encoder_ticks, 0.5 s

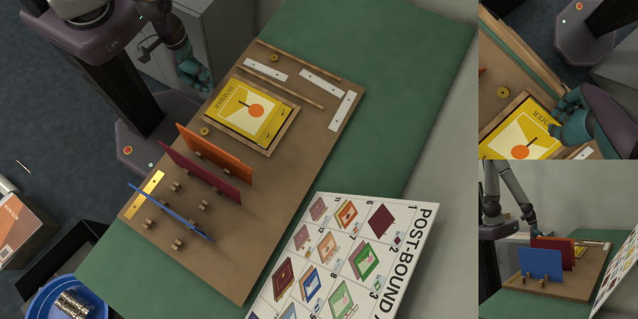R joints 28 26 37 139 97 -15 76, 408 26 77, 80 11 -58, -58 -9 -81, 12, tips 16 34 124, 21 61 126, 4 60 125, -12 60 121, -27 60 109. Torso joints 718. Base. Camera 741 -293 702, -21 27 -94, 84 53 -4
2364,2344,2470,3628,3153,1877,2916,12,16,34,124,21,61,126,4,60,125,-12,60,121,-27,60,109,718,0,0,2048

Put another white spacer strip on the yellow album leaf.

2379,2331,2487,3632,3204,1876,2867,12,15,34,124,21,60,126,4,61,125,-12,61,121,-28,63,109,718,0,0,2048
